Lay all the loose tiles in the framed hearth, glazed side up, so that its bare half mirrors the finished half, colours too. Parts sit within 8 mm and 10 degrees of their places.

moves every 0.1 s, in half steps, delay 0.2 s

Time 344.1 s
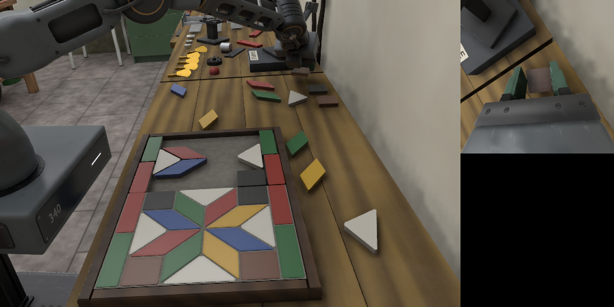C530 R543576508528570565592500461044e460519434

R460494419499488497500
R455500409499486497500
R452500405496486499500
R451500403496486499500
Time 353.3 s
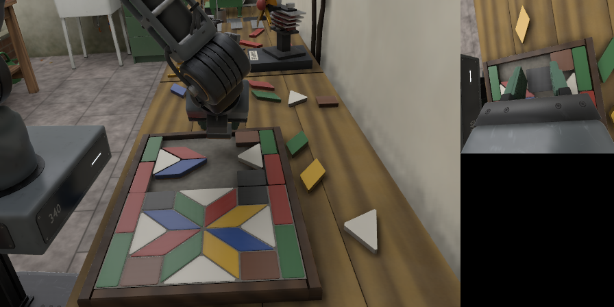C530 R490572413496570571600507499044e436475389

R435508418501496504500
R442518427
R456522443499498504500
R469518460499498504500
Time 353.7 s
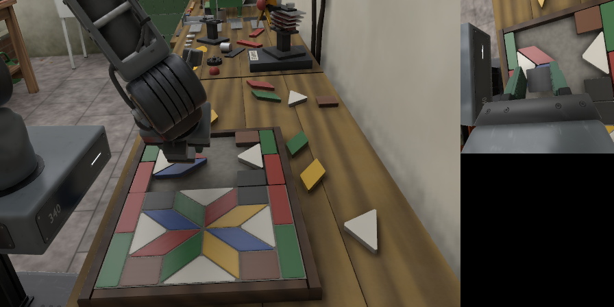C530 R476573395494570571600509500044e430473381

R484512478
hold
R501500498
hold
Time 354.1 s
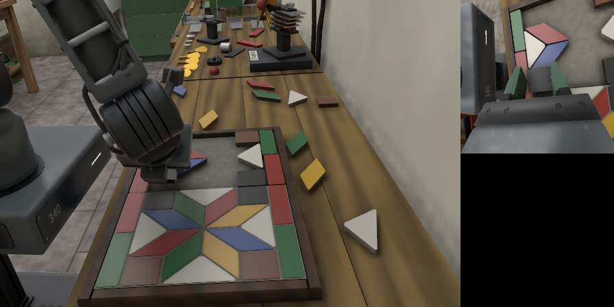C530 R470576388492570571599511501044e429474377

R500500500
R501504498
R499510497499500502500
R499512497
R500512500
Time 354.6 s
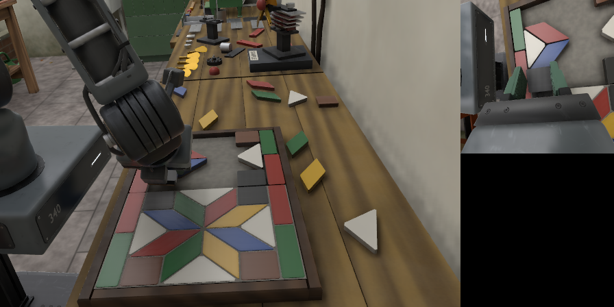C530 R470576388492570571599511501044e430474376

R500512500
R500510500
R498510499
R496508499500500500510
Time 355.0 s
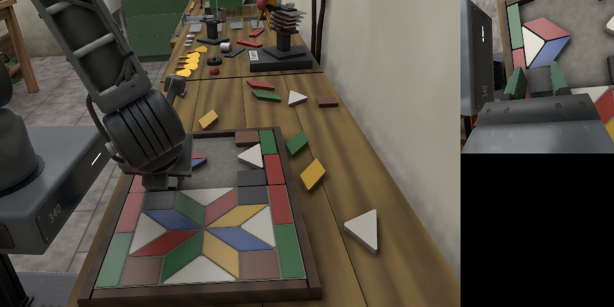C530 R470579388491570571599512501044e432475375

R498504499500500500504
hold
R500500500
hold
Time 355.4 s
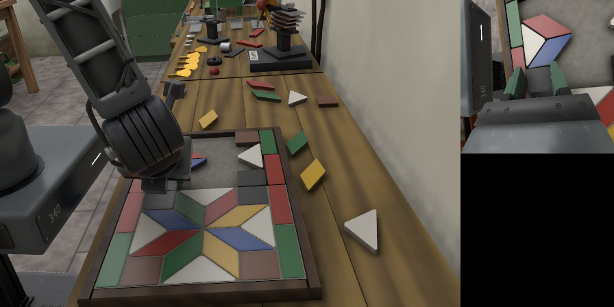C530 R470580388491570571599512501044e432476375

hold
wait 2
R500486500
R501472503
R503462516491504501500
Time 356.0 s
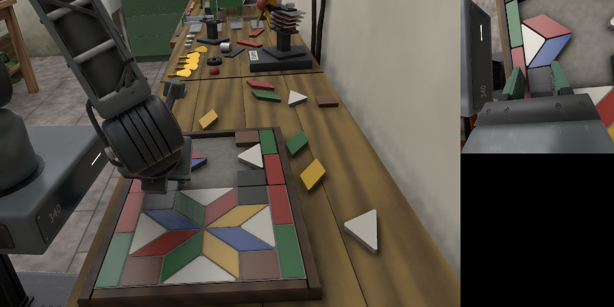C530 R470580388491570571599512501048e432476375

R508464532484506505500
R513478555475510506500
R518496570470512507500
R520502583468512506500
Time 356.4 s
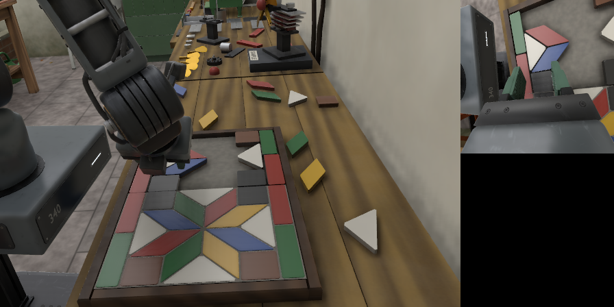C530 R470574391492574567599513498048e426471380

R523504588471512505500
R523504593470514502500
R523506593470516502500
R523504593470516500500
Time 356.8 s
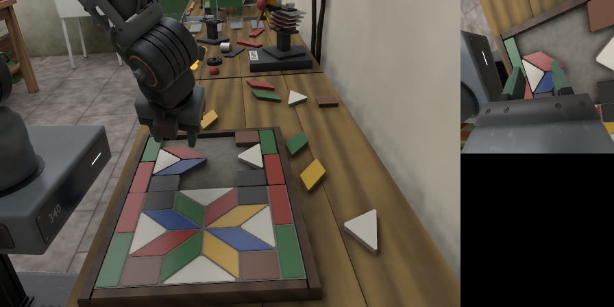C530 R475574410494588548598515485048e421468393

R525506593470516500500
R525506593470516500500
R524510591470516500500
R522516584471516498500
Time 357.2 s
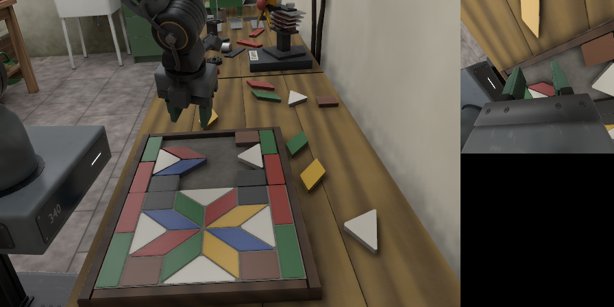C530 R479575427497595530595512472048e421468400

R518522572472516497500
R513524553475514498500
R510522537482512498500
R506512519490508499500
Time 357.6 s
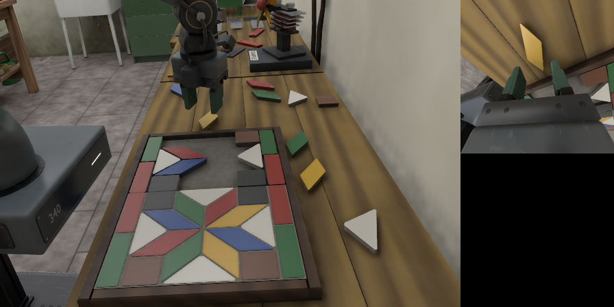C530 R483578445500600509592504460048e427472411

hold
R500500500
hold
R500502500
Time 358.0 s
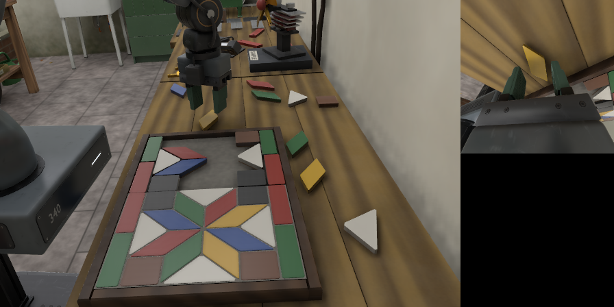C530 R484580450501600500589499455048e430475416

R500512500
R499526502500500500487
R499528502
R500522500
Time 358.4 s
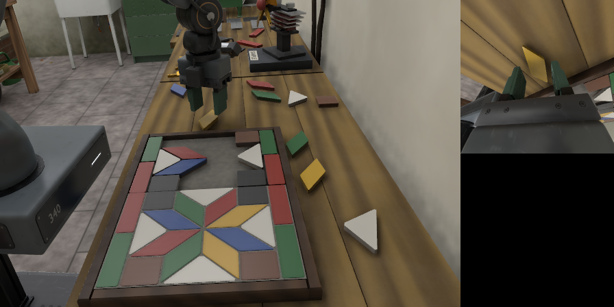C530 R484582450501600500589499455048e431475417

R501512498
hold
hold
R500500500502500501490
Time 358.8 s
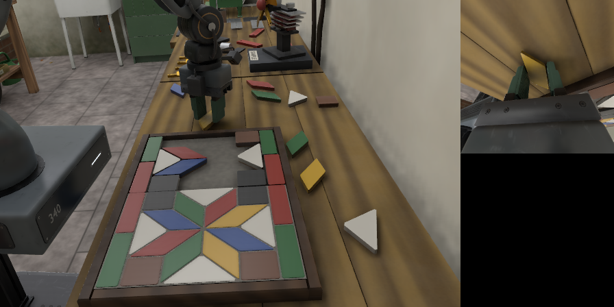C530 R484586450501600500589499455035e433477418

hold
hold
hold
R500498500500498500493
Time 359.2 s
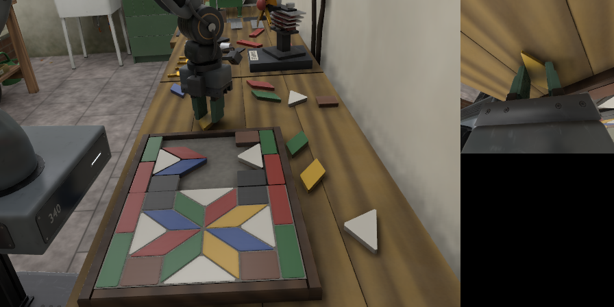C530 R484586450501600501589500455030e433477418

R500482500500498500504
R500460500500500500500
R500444500
R501444498500498500500
R503462491501490498500
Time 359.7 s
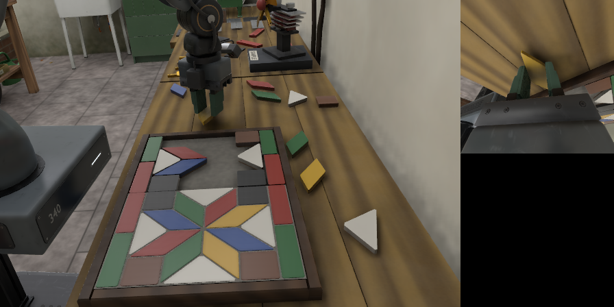C530 R484581450501600501589500455030e431476417

R505484480501480498500
R507498467501472498500
R511500455503466497500
R513500445503464497500
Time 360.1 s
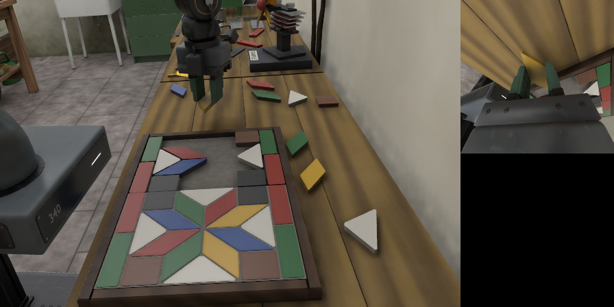C530 R485575446502600502594499467030e427472413

R514498441501462496500
R514498441499462496500
R514498441501462496500
R512500441501462496500
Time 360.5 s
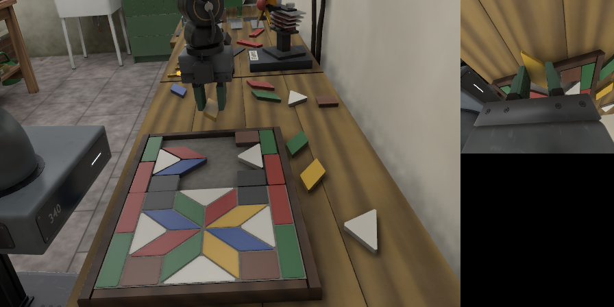C530 R488574436504600504599497490030e426471409

R512500441501462496500
R514498441500462494500
R514498441500464494500
R514498441499464496500
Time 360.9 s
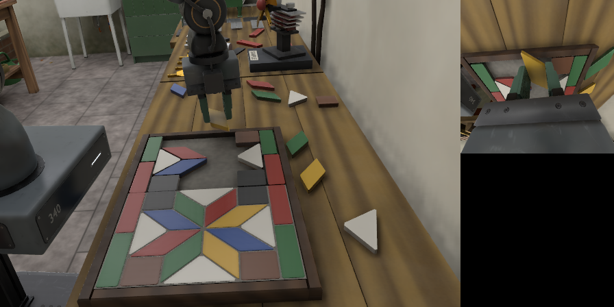C530 R490574424505600506598494517030e426470404

R514500439499462496500
R514500441500462494500
R514502441500462494500
R512510447500464494500
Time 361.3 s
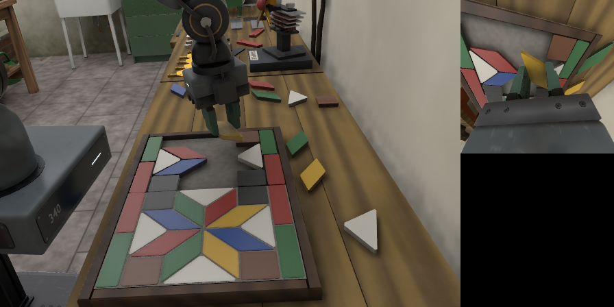C530 R494574411508599508590490543030e426470399

R512518453499464496500
R508520465498468495500
R507516475499476496500
R502510488499486497500
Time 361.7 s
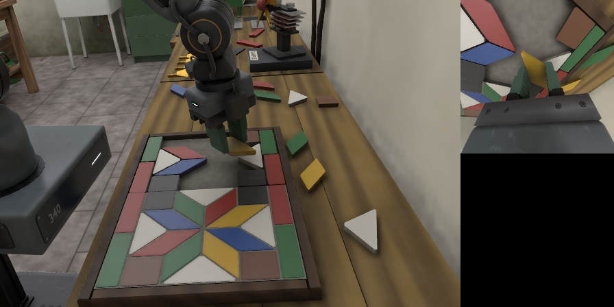C530 R496577400509599510575486565030e428471395

hold
hold
hold
R498500499
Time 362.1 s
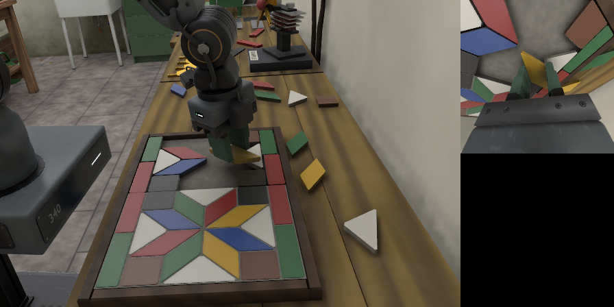C530 R497579398510599510569486571030e430472394

R498504499
R498508499
R498512499
R500512500
R500512500
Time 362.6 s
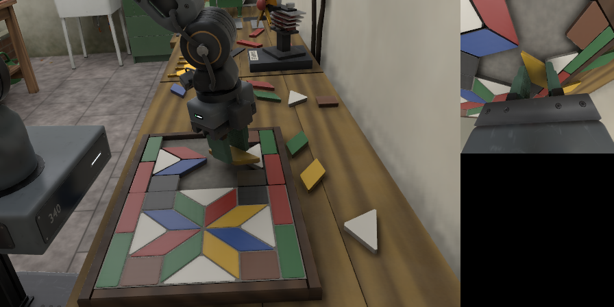C530 R497580398510599510569486571030e431472394

R502512501
R502510501
R504508501500500500510
R502506501500500500504
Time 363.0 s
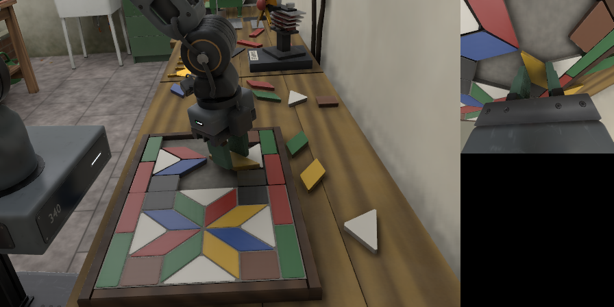C530 R497583398510599510569486571030e433473394

hold
hold
hold
hold
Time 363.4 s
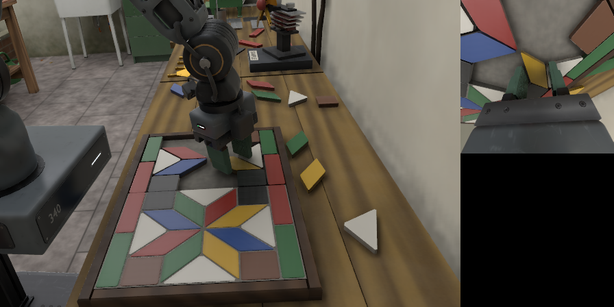C530 R497584398510599510569486571039e434473394

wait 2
R500484500
R504470501500500500527
R514462513499494497500
R528464531496486494500
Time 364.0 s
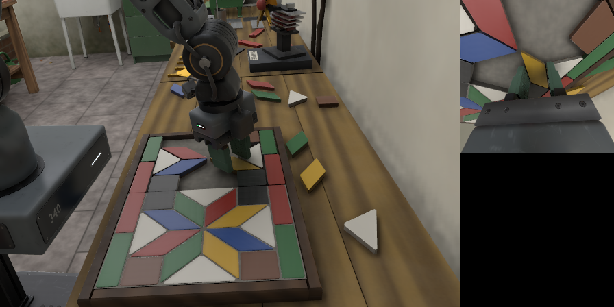C530 R497583398510599510569486571034e433473394

R542476550494480492500
R556490566493478489500
R568498578493476489500
R573498584493476489500
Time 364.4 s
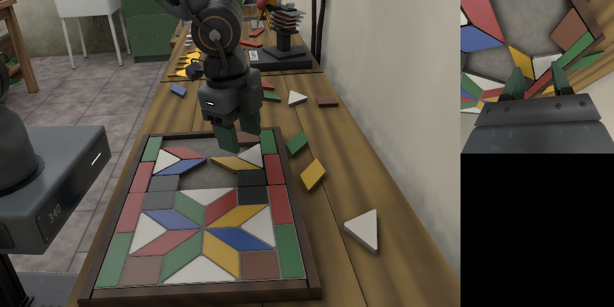C530 R502575404513599509562485577053e431472397

R573500584493476489500
R574500587494476487500
R574500587491478489500
R575498585491476489500
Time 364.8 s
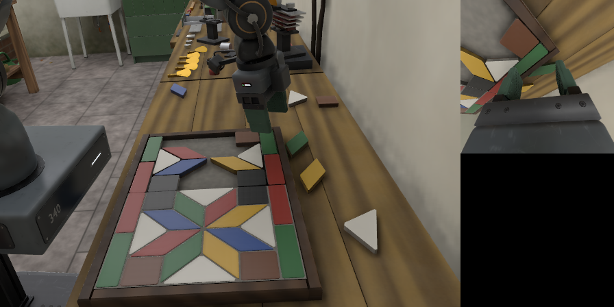C530 R516575421519598506547486587061e440478404

R576500585491476489500
R575500585491476489500
R574502587491476490500
R573502584489478490500
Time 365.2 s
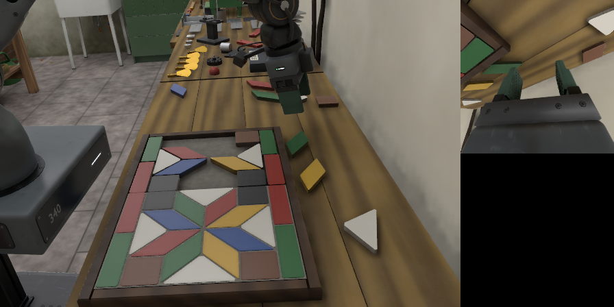C530 R532575439526597504530488595061e448487413

R568510578489478490500
R559516567489478490500
R548520550491480490500
R534518537494484494500
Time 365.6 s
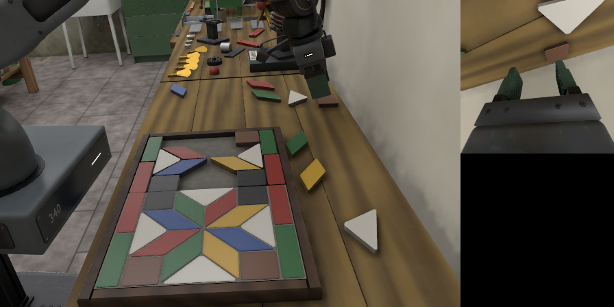C530 R548576459533595500512495599061e459508425

R517512518497490497500
hold
hold
hold
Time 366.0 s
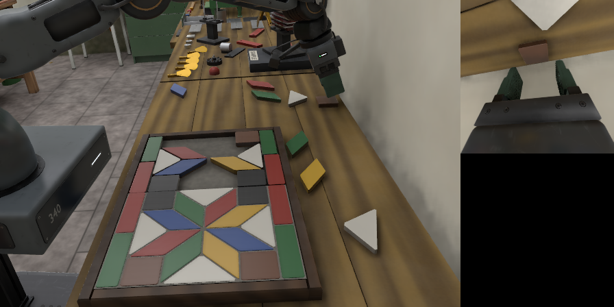C530 R553579466536593500502499600061e462516428

hold
R503512499
R504524499500502500488
R504528499
R503520499
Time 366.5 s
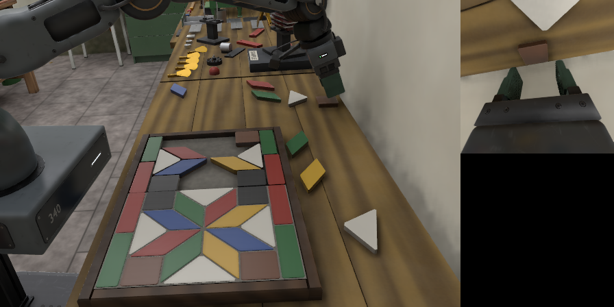C530 R554580466536593500502499600061e462517428

R500512500
hold
hold
R500500500500500500489
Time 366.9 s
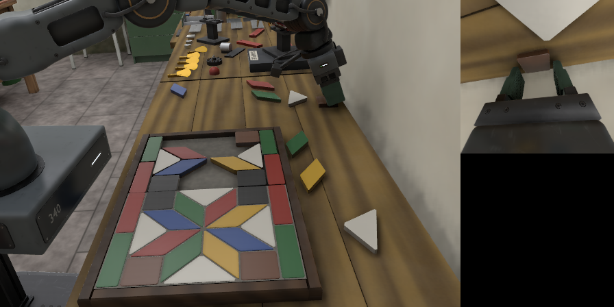C530 R554584465536593499503499600049e463519428

hold
hold
hold
R500496500500500500493
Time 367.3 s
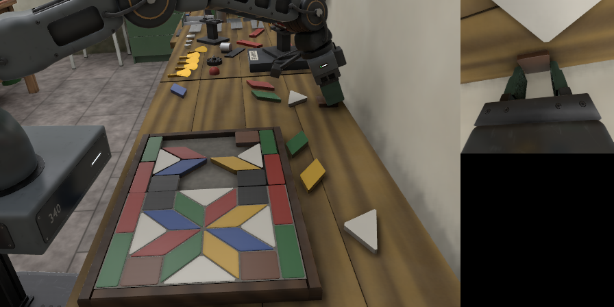C530 R554584466536593500503499600044e463520428

R500480500500500500504
R499460497500498500500
R487448494499488502500
R471450486498480506500
R453466477497470509500
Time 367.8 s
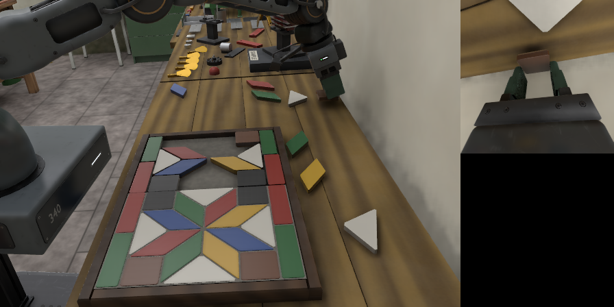C530 R554579465536593500501499600044e462517428

R440484471496464511500
R429496465496462511500
R424498463499462510500
R422500463499462510500
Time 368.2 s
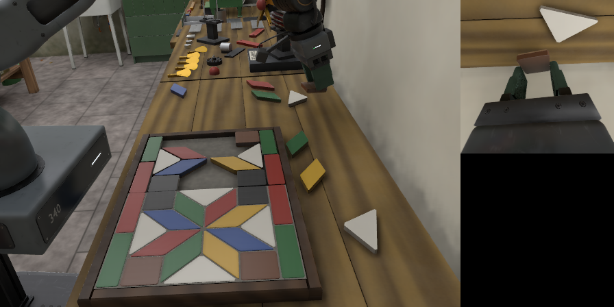C530 R544573460530595505479501598044e457503424

R422500463499462510500
R422498463501460509500
R422498463502460507500
R422498463502460507500
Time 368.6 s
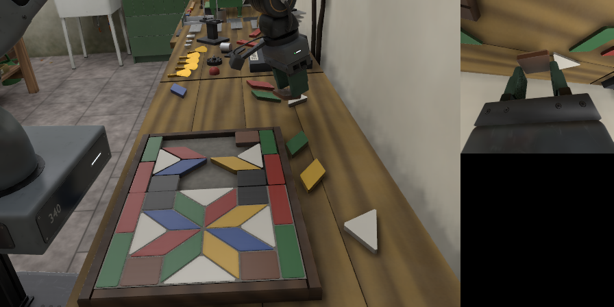C530 R525573451521597513449500586044e446486416

R422498463502462507500
R422498463504462508500
R422498463504460506500
R423498461505460504500
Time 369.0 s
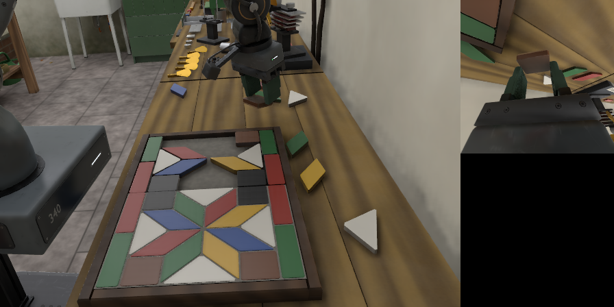C530 R511573444514597518430496571044e439479411

R422498463507460504500
R424498463507460504500
R424498463508460503500
R424498463508462501500
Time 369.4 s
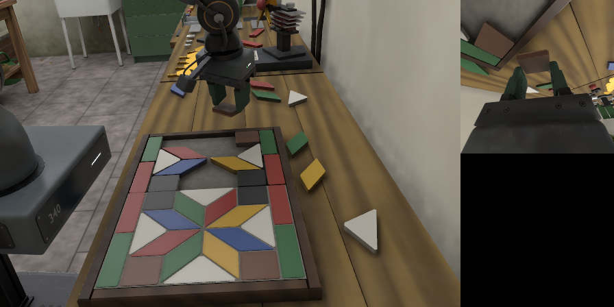C530 R493573435504597526411491545044e428471404

R424502463510462501500
R429510467510462501500
R438518470511462499500
R453520477511466499500
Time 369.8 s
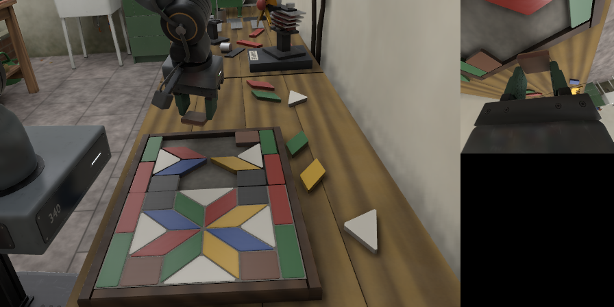C530 R479573429497595532403489522044e422468401

R465516484508474501500
R482510492504486501500
hold
R500500500
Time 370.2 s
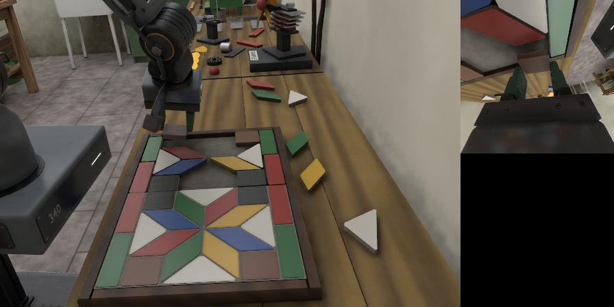C530 R470577424489593536401489500044e420467398

hold
hold
R500504500
R498508499
R498512499
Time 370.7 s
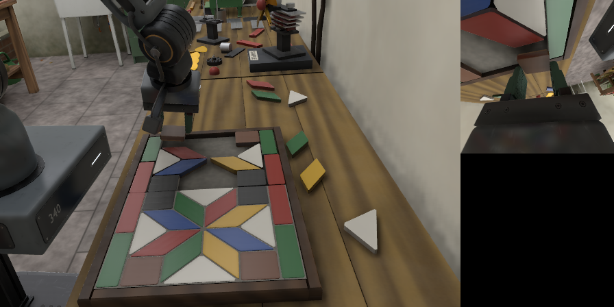C530 R470577424489593536401489499044e420468398

R500512500
R500512500
R500512500
R498510499
